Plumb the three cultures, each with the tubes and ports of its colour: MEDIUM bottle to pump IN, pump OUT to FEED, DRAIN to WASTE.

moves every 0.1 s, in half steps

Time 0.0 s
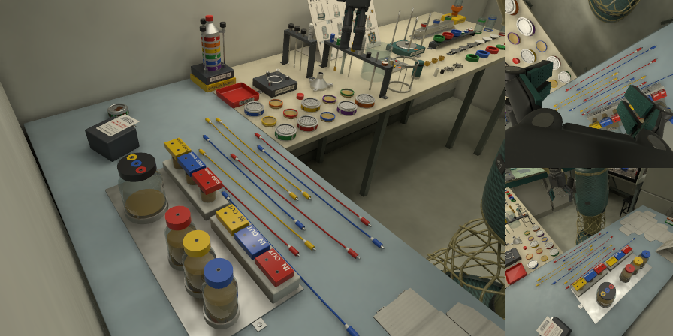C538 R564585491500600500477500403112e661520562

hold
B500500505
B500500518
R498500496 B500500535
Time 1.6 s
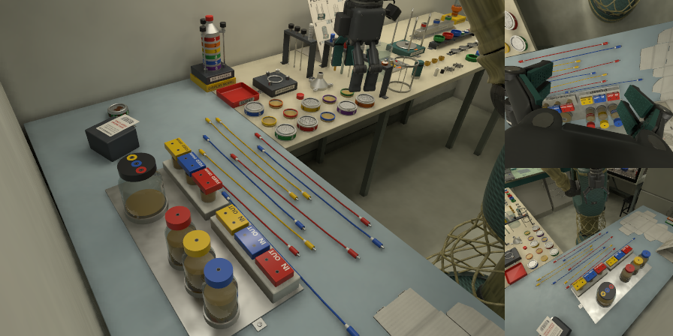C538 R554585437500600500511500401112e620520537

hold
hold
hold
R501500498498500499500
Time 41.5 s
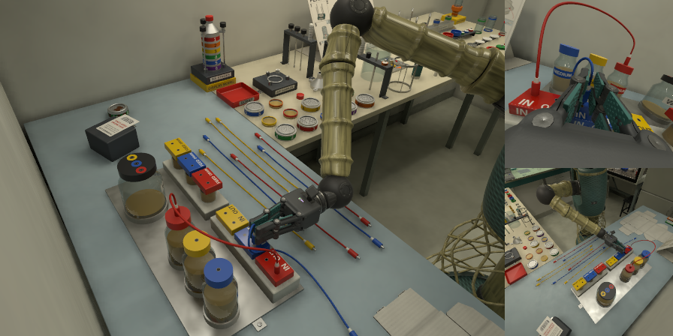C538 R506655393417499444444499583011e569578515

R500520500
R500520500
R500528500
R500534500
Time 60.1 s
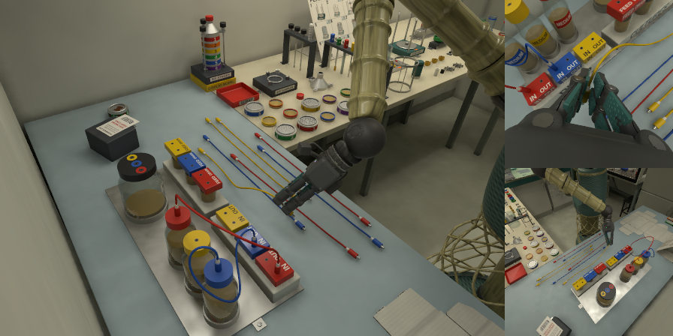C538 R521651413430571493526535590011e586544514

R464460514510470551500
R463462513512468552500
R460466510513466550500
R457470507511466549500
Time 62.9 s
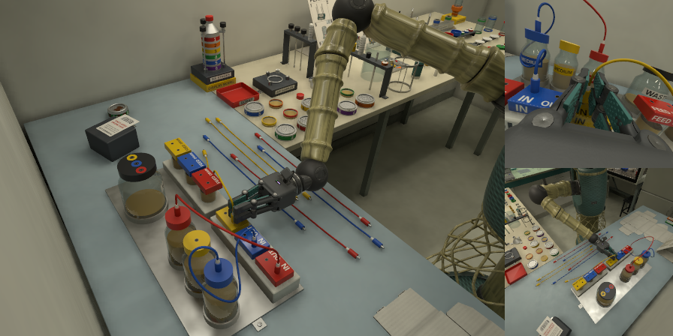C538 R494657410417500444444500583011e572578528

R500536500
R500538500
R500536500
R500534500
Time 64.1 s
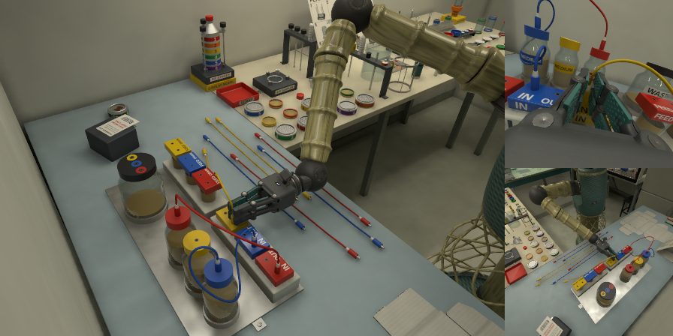C538 R494658410417502444444500583011e572579529

R500496500500500500510
R500498500500500500509
hold
R502504501
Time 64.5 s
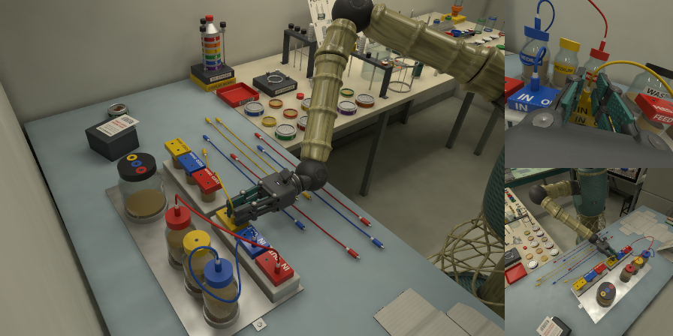C538 R494657410417502444444500583020e572578529

R509500505
R517496511
R530488518503506499500e512472502
R537482525507514498500e517456496
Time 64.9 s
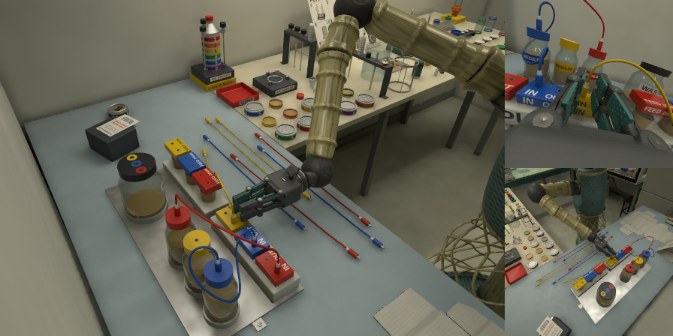C538 R498656413416503446446499584020e574576530

R542472525511526498500
R540468529517536496540
R532466528524544492540
R525464525530548488540
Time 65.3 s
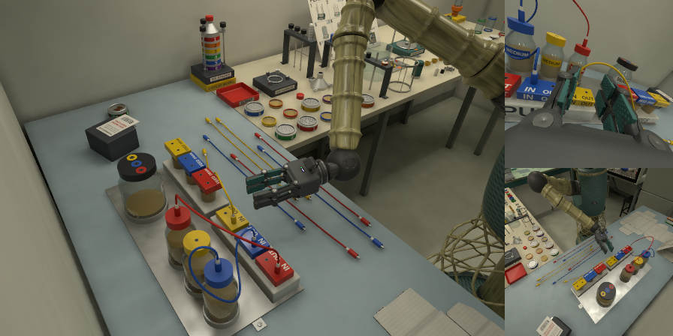C538 R505650419406511467466490594039e578562524

R517462528534546485540e531402414
R511460532537544482522e539404416
R501462541538542478500
R495466545540538475500
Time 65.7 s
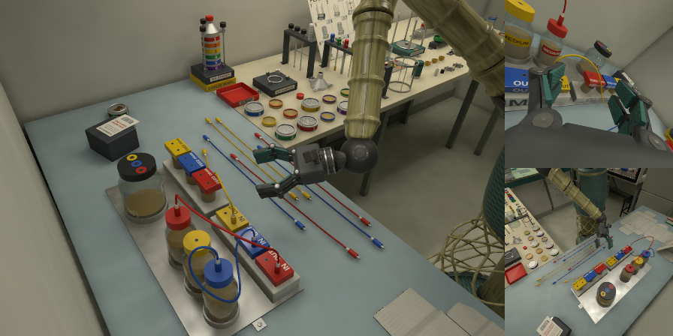C538 R507642428404529507496464593084e586543508

R487470551540530468500
R481472555542524465500
R475476559540518462500
R471482557539512459500
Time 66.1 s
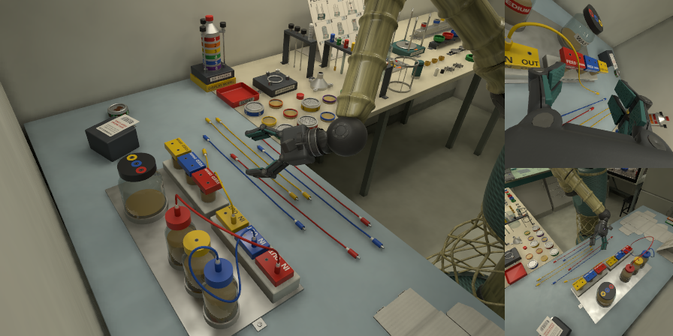C538 R503636440417546532496438578084e594531501

R467484558538504457500
R467488558537498454500
R465492557533492453500
R465496557531488452500
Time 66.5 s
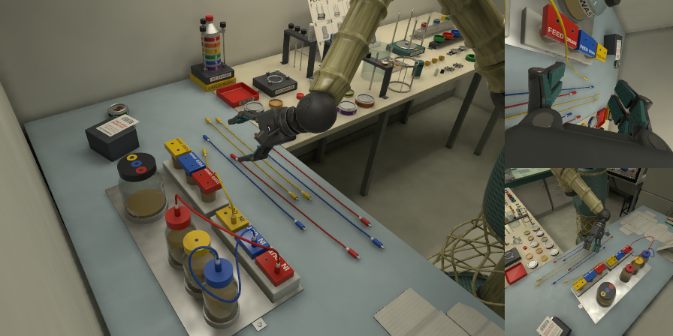C538 R496634451432559543474425561084e596529501

R465498557529484453500
R464500555527480453500
R464502555523476453500
R464506555521472452500
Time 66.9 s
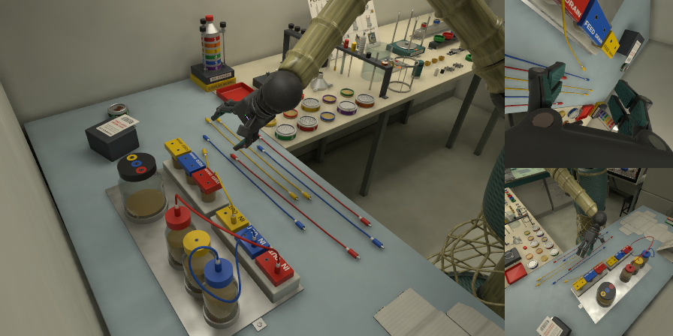C538 R487635465451573547436433538084e593533508

R464510555516470453500
R463512552513466456500
R465516551508464456500
R466518549506462457500
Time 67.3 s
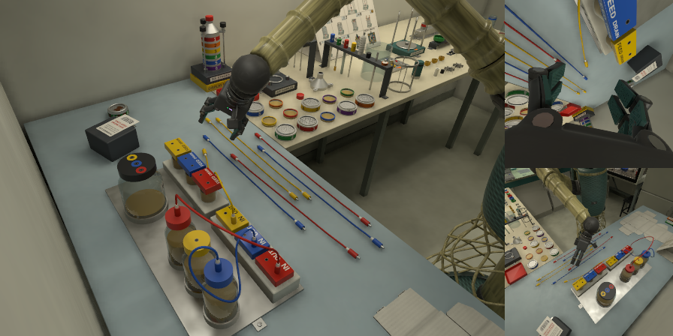C538 R480638476467584543410458513084e588542517

R467520547501460460500
R468522543494458461500
R471526542488458463500
R473530541485458466500
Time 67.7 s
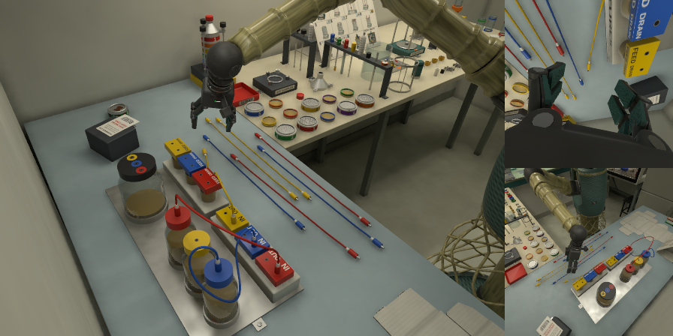C538 R473643485482594530402486485084e583554527

R476534534480458469500
R478536528477460472500
R482538523475466475500
R486540520478472481500
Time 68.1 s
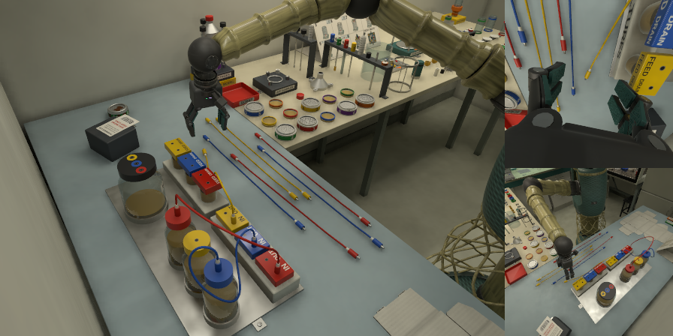C538 R468651491497599509409501460085e579569534

R490540513484480487500
R494534510488488493500
R496524505493494497500
R499516502496496499500
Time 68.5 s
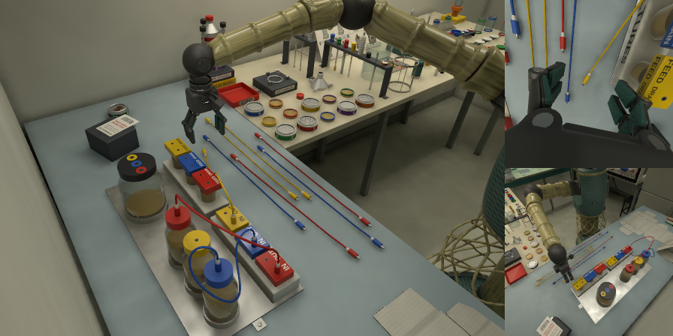C538 R467658494502600501412502452085e576578537

hold
R501502498
hold
hold
hold
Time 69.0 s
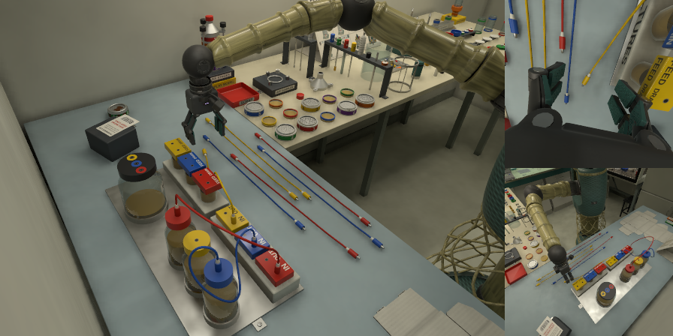C538 R467659494502600501413502451084e576579537

R498506499500506500460
R496516500500512500460
R494534500502520501460
R494546500502524501460
